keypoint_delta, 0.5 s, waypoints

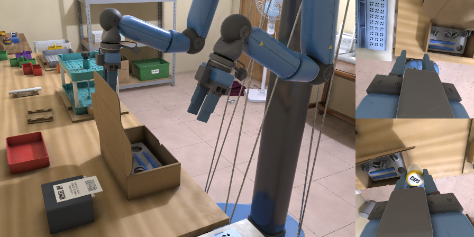R -226 394 1100, -6 99 -9, -43 6 90, 41. L 60 347 790, -38 91 -18, -42 1 91, 43. Base. Camera 617, 1 42 91, 100 -2 0

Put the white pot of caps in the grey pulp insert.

R581606418517504524518499514 L500500500 B500500500
